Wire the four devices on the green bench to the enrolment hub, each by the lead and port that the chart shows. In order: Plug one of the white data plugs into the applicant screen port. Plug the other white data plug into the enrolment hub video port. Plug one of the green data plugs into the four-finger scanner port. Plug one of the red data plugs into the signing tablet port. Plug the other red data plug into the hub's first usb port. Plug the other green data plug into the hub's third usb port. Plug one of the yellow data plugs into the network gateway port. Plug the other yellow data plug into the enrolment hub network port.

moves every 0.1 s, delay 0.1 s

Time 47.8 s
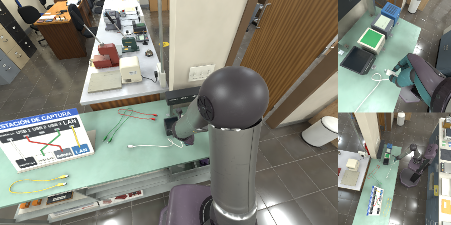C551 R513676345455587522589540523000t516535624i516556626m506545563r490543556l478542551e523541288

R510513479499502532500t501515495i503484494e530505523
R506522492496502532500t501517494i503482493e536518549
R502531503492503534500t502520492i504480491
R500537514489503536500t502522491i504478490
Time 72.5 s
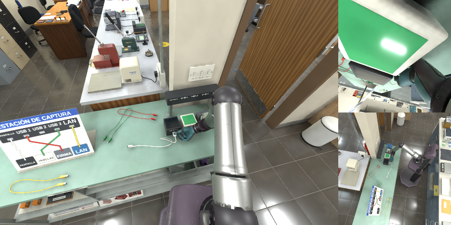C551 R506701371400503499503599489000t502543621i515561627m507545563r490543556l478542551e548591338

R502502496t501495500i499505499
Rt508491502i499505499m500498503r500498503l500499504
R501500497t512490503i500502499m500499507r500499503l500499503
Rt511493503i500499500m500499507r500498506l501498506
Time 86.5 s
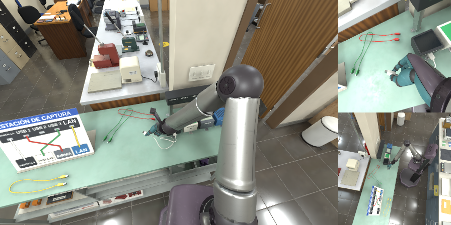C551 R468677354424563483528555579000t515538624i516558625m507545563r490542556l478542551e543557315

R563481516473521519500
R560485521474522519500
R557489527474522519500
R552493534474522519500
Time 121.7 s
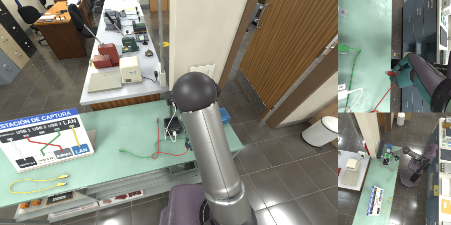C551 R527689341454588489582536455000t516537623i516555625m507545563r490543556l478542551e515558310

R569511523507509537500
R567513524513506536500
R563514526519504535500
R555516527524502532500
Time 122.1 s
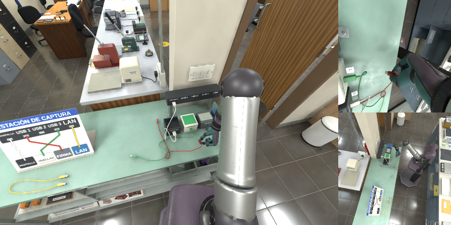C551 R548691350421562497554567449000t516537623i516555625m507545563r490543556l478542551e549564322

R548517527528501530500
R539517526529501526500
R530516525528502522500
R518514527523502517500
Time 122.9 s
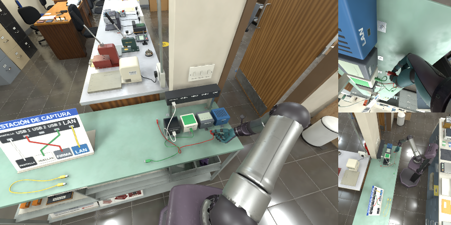C551 R568699371402508517507599493000t516537623i516555625m507545563r490543556l478542551e592593319

R495503513
hold
hold
hold
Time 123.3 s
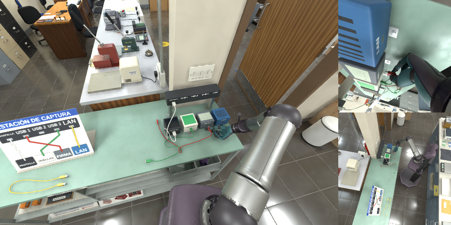C551 R567701377402508517507600494000t516537623i516555625m507545563r490543556l478542551e592596321

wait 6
Rt503524490
hold
hold
R499500502500498500500
R498501505500497500500
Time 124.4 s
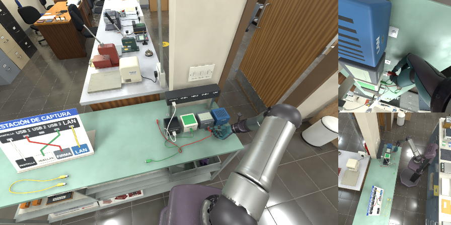C551 R567701377402508518507600494000t516537624i516555625m507545563r490543556l478542551e592596321

R497502507500495501500
R497502507500496501500
R498501506500497500500
R499500505
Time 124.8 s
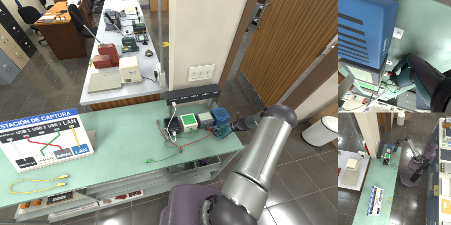C551 R566702379401507513506600494000t516537624i516555625m507545563r490543556l478542551e591599323

R499500504
R498500503
hold
R499499501
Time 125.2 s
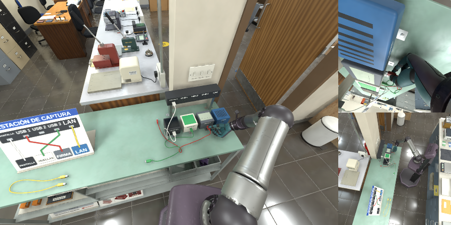C551 R565702380401508512507600494000t516537624i516555625m507545563r490543556l478542551e590600324

R500499501
R500498501
R500498501
R499498502
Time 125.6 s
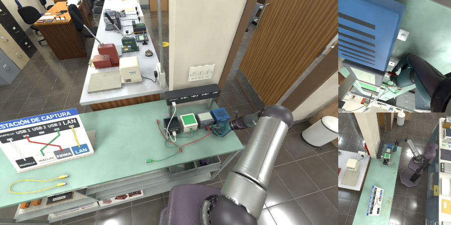C551 R565702381401508512507600494000t515537623i516555625m507545563r490543556l478542551e590601324

R498499503
R497499504
hold
hold
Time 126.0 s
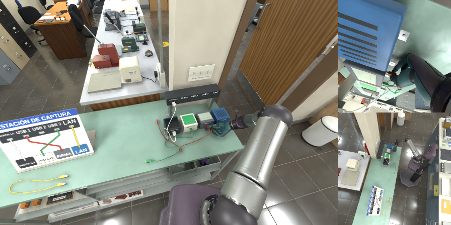C551 R565702382401508512507600494000t514537623i516555625m507545563r490543556l478542551e589601325

hold
R498497503t506529486i506470483
R497496505t507530485i507469482
R496495507t507531485i507468482
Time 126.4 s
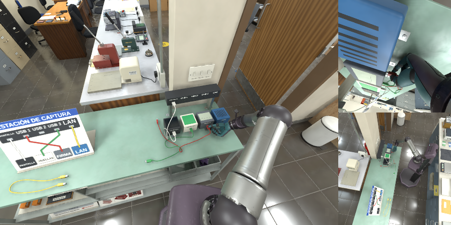C551 R565702382401508512507600493000t514537623i516555625m507545563r490543556l478542551e589601325

R496495509
R495494511
R495494512
hold
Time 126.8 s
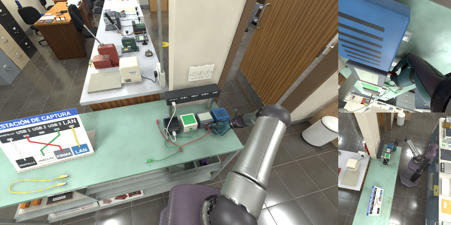C551 R565701384401508512507599493000t514538623i516557625m507545563r490543556l478542551e588601326

R496494508t505529485
hold
hold
hold
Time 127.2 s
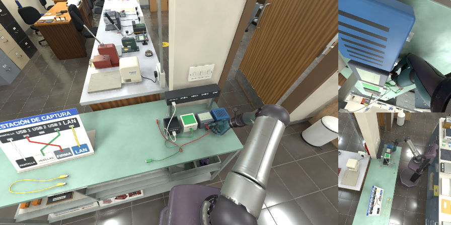C551 R564701384401508511507599493000t512540622i516558626m507545563r490543556l478542551e588601326

hold
R497495503501500501500t503515494i503481492
R498495500t501500500i500499500
R499496497t500497500i500501500
R499497494t501495500i500502499
R499497494t501493501i500503499m500500502r500499502l500499501
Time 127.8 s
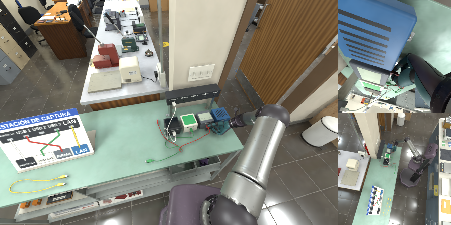C551 R564701384401508512507600493000t512540622i515562627m507545563r490543556l478542551e588601325

Rt502494502i500502499m500497504r500498506l500500503
R501497498t502495502i500500499m500499504r500499504l500499503
R502498498m500498505l501498506
R508497497i500498499m500498504r500498503
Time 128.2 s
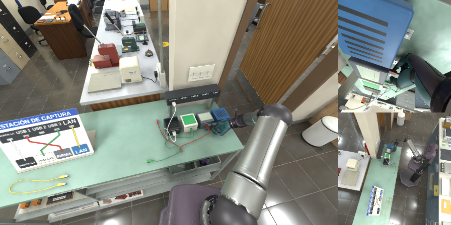C551 R564700383401507512506600493008t514532624i515566626m507543567r490541560l478541554e589600325

R516496494i500497499m500499504r500498504l500500503
R522495491i500496499l500500502e505500496
R523493487i500495499r500500502
R519493486m499501502
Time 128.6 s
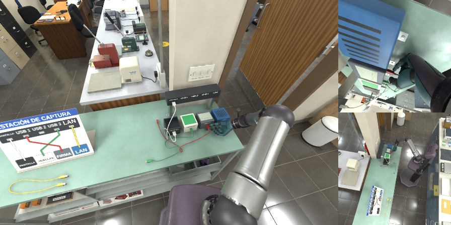C551 R569699381401507512506600493008t514531624i515565625m507542572r490539564l478540559e590600323

R514494486i500500501r500501501
R508496490r500501501
Rm500501501r500501501
hold
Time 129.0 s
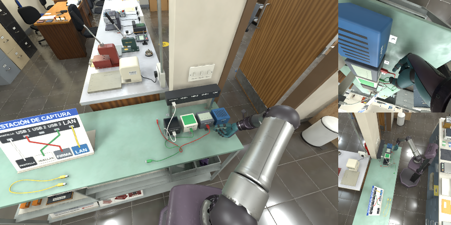C551 R574697377401507512506600493008t514531624i515563626m506543573r490540565l478539559e592598322

hold
R492491490502504498500t501497500i500502500
R482483481504507496500
R468471470506510492500
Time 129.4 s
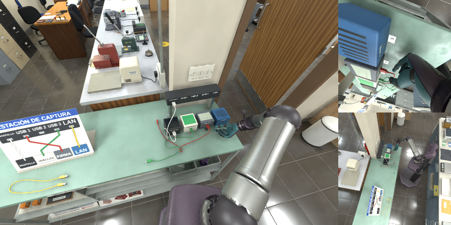C551 R574697376401507512507600494009t515530624i515564626m506544574r490540566l478539559e592597321

R455465464508511487500
R443462463510508482500
R435463465511503477500
R428467470512496473500
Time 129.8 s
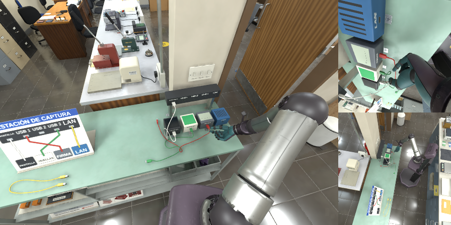C551 R561687367405518526519598502012t515528624i516565626m506544574r490540566l478539559e586572311

R425470476514490470500
R425475482515485469500
R427479488516482469500
R427483493517481470500
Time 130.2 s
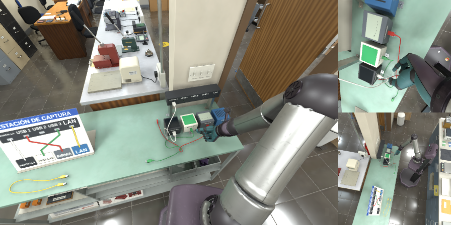C551 R537677358413544523549585520012t515528624i516565626m506544574r490540566l478539559e570552300

R426487499519480471500
R423492505519481472500
R422496511519483473500
R422503519518488475500e440515534
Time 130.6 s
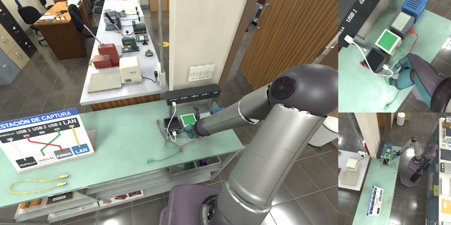C551 R512674357429568517566557549012t515528624i516565626m506544574r490540566l478539559e556546299

R424509526516494476500e437526541
R431518535513503478500
R440526542509512478500
R454533548505522480500
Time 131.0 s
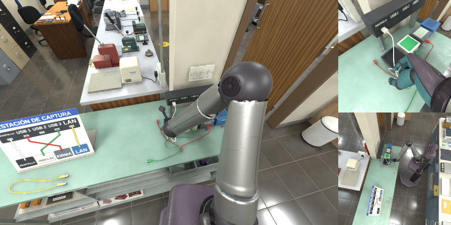C551 R487677366448582525572526564012t515528624i516565626m506544574r490540566l478539559e535553311

R468537550502528481500
R482538548500531484500
R492536544499531486500
R499529535499526489500
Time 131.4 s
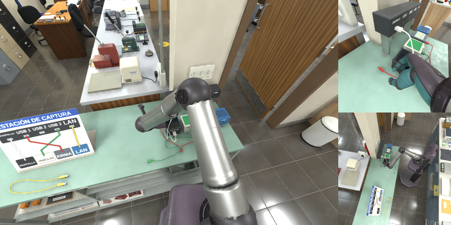C551 R475689383478589539591505542012t515528624i516565626m506544574r490540566l478539559e513575324

R501521525499520492500
R502511514
hold
R502500501
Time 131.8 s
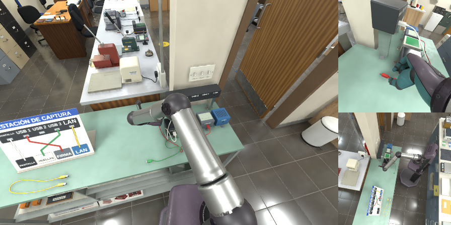C551 R475698393498591540598495517012t515528624i516565626m506544574r490540566l478539559e504593329

hold
hold
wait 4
R502499499
hold
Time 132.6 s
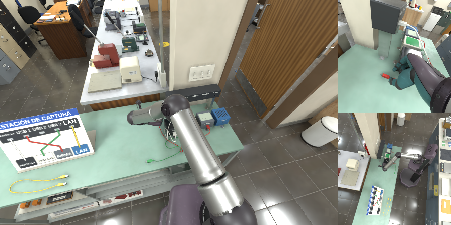C551 R475698393498591541599495516012t515528624i516565626m506544574r490540566l478539559e504594330

hold
hold
hold
R501507504500501500500
R501516509
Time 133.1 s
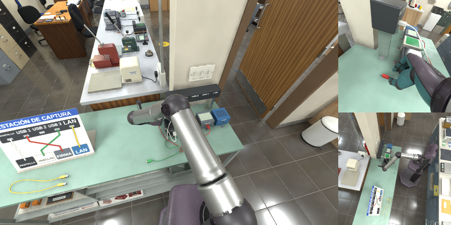C551 R475698394498591541599495516012t515528624i516565626m506544574r490540566l478539559e504594330

R501522510
R501521508501501500500
R501518504
R501516502
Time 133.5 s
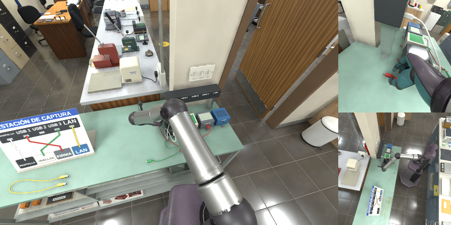C551 R476705397499591541599494515012t515528624i516565626m506544574r490540566l478539559e502601331

R501510500
R501505499
hold
hold
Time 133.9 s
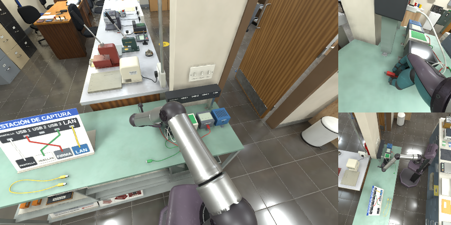C551 R476709397499591541599494514012t515528624i516565626m506544574r490540566l478539559e501605331

R500500499500498501500t500506500i500494500
R499500499499496501500
Ri500494500
Rt500504500i501494500
Rt499504500i501494500
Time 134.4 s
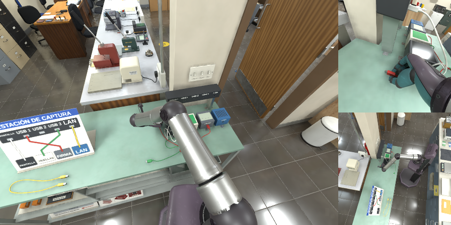C551 R475709397497591541598495517004t516533624i516559626m506544574r490540566l478539559e502604332

Rt499504500i501493500
Rt500505498i501493497
Rt501515495i503484493m500500498r500500498l501500498
Rt502524490i504477488m500500497r500500497
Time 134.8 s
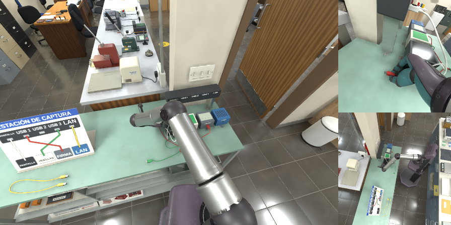C551 R475709397497591540598495518000t516534625i516555626m506544574r490540566l478539559e502604332

Rt501516494i502485494m500500497r500500497l501501497
Rt501513496i501489496m500500497r500500497
Rt501512496m500500497r500500497l501500498
Rm500500497r500500497l500500498
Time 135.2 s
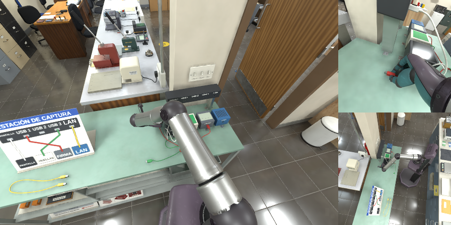C551 R475709397497591540598495518000t516535624i516555626m506544570r490540562l479540556e502604332

Rm500500497r500500497l500500498
hold
Rm500500497r500501497l500501498
R501493497t502515495i502485494m500500497l500501498
